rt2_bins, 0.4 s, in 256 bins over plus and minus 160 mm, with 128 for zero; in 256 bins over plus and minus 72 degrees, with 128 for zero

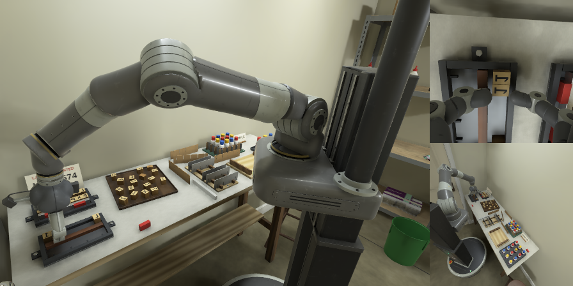R 718 216 31, 11 4 -99, 77 -64 6, 25, tips 0 -25 158, 30 124 158, 0 22 160, -30 121 160. Base. Camera 186 667 571, 15 -91 -39, -98 -18 6

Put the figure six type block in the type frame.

0 125 120 136 128 128 128 213 128 128 128 128 129 127 128 128 128 128 129 127 128 128 128
